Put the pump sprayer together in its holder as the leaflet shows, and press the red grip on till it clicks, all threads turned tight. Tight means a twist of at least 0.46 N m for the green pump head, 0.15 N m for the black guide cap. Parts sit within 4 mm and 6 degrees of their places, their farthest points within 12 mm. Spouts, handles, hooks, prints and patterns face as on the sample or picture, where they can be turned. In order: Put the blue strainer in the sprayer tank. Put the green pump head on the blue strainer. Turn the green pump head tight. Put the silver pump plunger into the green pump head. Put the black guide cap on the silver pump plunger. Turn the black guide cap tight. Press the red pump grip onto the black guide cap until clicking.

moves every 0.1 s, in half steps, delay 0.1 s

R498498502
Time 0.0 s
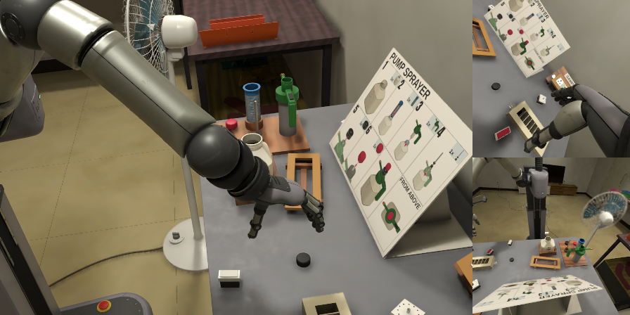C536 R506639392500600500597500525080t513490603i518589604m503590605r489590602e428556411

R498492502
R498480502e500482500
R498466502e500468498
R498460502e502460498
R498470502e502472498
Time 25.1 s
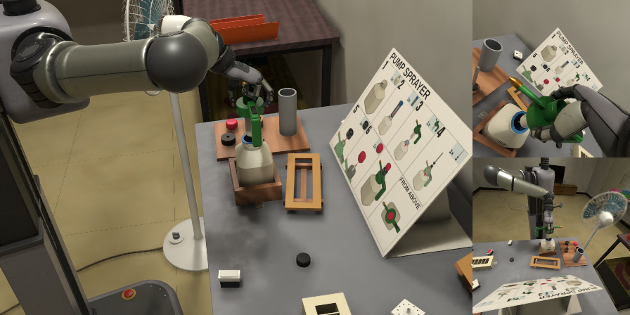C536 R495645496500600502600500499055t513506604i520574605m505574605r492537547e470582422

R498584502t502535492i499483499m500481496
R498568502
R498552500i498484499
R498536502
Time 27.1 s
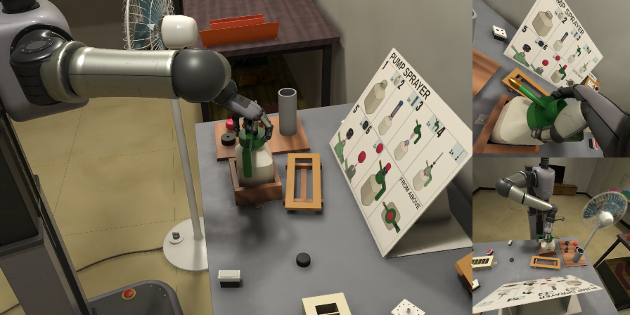C536 R495665496501600503594500467055t512506604i520573605m506574605r492537546e476592433

R498502500500500502500t503524497i498489500m500487498
R500496498499500508500t501508500i500496500m500495500
R504490496501500514500t500499500i500501500m500501500
R509484493502500520500t499498500i500502500m500502500
R509478489504500522500t499497500i500503500m500503500
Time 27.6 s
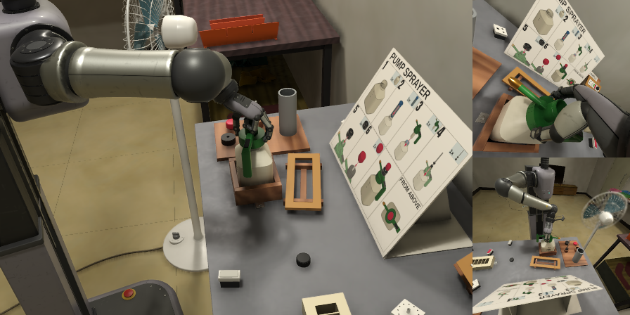C536 R495665496498600503594503467058t513504604i521574605m506575605r492537546e475592432

R506470480509500531500t499497500i500504500m500504500
R503466472512500539500t500488499i500511500m500511500r500499504
R492464453517498552500t500488499i499509500m500512500
R473466439517494556500t501492499m500506500r500499504
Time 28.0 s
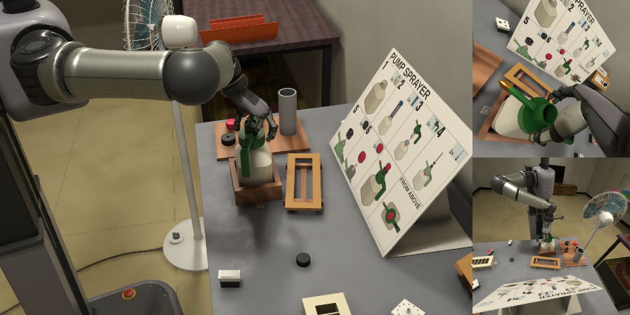C536 R496660493481598507592520467070t512498604i521581606m506581605r492536547e473590426

R433474442512472543500i500502500r500499504e454504411
R397484460506448525500t500501500i500501500r500499504e460508430
R377496503501424508500r500499504
R383498546500412502500
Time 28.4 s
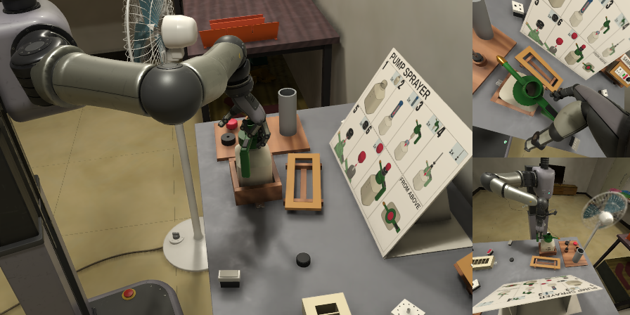C536 R487656484455589510587546482080t513491603i520586605m506588605r492535553e466590412

R423502591500402502500
R477502618500400502500i501498501e553496603
R540502612500404502500i501497501e549500605
R586502588500410500500e533504583
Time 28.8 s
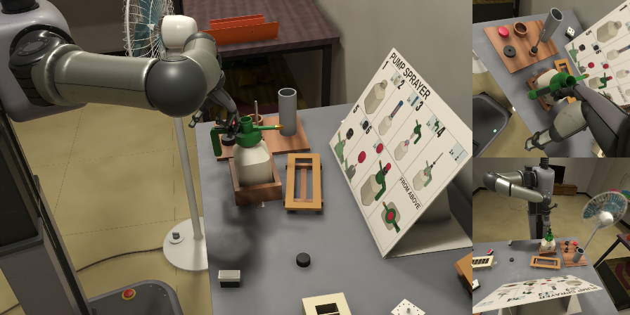C536 R472656494456588484583547529080t512492603i519588605m506587605r492534555e471588420

R618500545502418500500i501500500m500502500e519508554
R630500506502422498500e510512527
R626500463502426498500i500502499e500512498
R613500432500426498500m500502499e494512477
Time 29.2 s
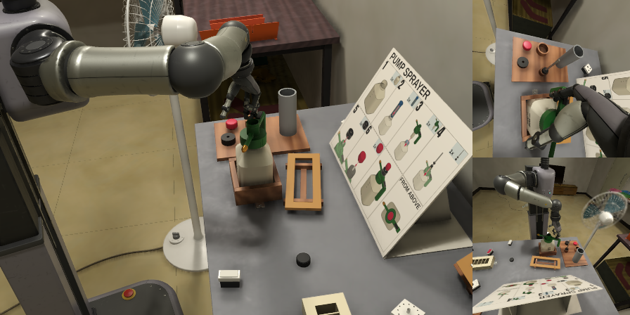C536 R490656504468588465559547566080t512492603i520586606m506587606r492534555e475590432

R587500402500424498500e486512453
R557500381500422498500i500503499e476510432
R512500373500416498500m499502500e464506410
R467500378500410498500m498500500e453504401
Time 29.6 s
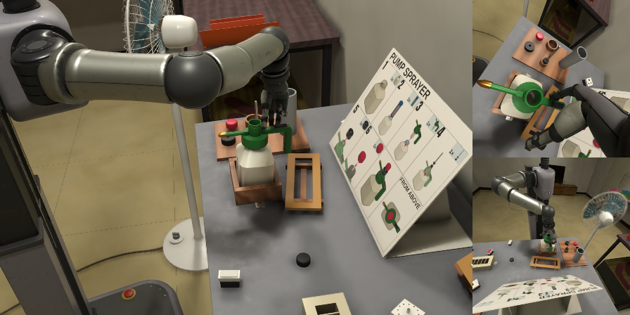C536 R507656489486588455525547585080t512492603i520584606m506589605r492534555e473592425

R417500416498404500500i500502499m499499500e452502413
R387500463498400500500e465502441
R385500530498402500500e495500491
R404498582498406500500e528498543
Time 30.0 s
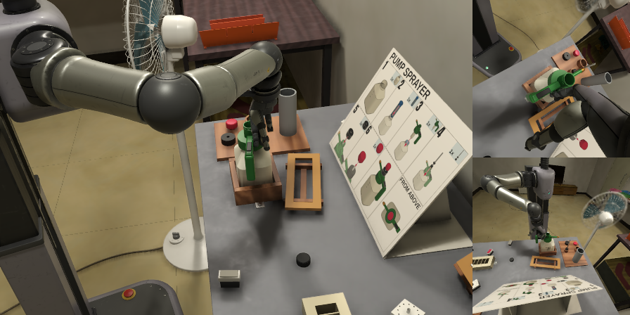C536 R498657473512589455478546586080t512492603i519585606m505588605r492534555e466592411

R443500619498414500500m502501500e550496589
R484500633500420500500m502502500e557500618
R526500629500426502500e551504627
R559500618500428502500e538506628
